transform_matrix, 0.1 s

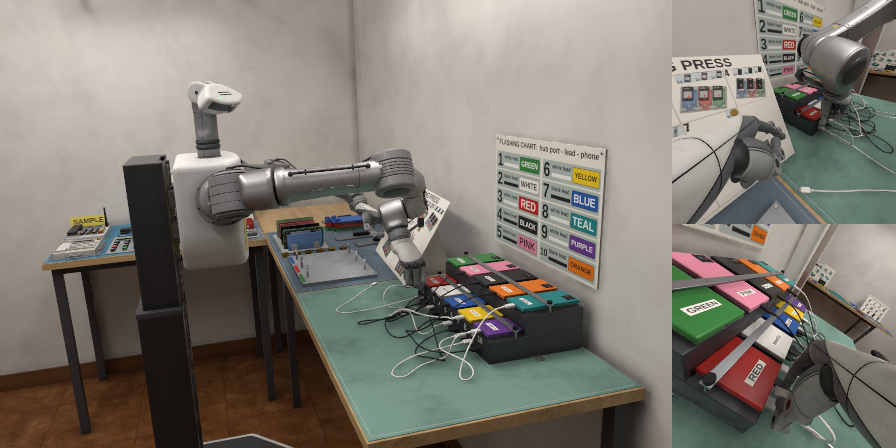R 597 -126 53, 8 2 -100, 0 -100 -2, 0, tips 17 37 122, 19 61 124, 7 47 80, -11 43 70. L 547 142 125, -28 -49 -83, -86 50 0, 0, tips 27 -86 102, 31 -119 131, 6 -43 70, -10 -41 63. Base. Camera 37 -1549 633, 22 95 -24, 97 -24 -5
right matrix: 0.997 -0.001 0.081 0.597 -0.002 -1.000 0.016 -0.126 0.081 -0.016 -0.997 0.053; gripper: 0.000; thumb: 0.017 0.037 0.122; index: 0.019 0.061 0.124; middle: 0.007 0.047 0.080; ring: -0.011 0.043 0.070
left matrix: -0.416 -0.864 -0.283 0.547 -0.713 0.503 -0.489 0.142 0.565 -0.002 -0.825 0.125; gripper: 0.000; thumb: 0.027 -0.086 0.102; index: 0.031 -0.119 0.131; middle: 0.006 -0.043 0.070; ring: -0.010 -0.041 0.063
base: 0.000 0.000 0.000

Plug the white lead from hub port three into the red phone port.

right matrix: 0.997 -0.001 0.081 0.595 -0.002 -1.000 0.015 -0.125 0.081 -0.015 -0.997 0.054; thumb: 0.020 0.059 0.113; index: 0.023 0.042 0.113; middle: 0.007 0.047 0.076; ring: -0.011 0.043 0.067
left thumb: 0.027 -0.085 0.103; middle: 0.006 -0.043 0.069
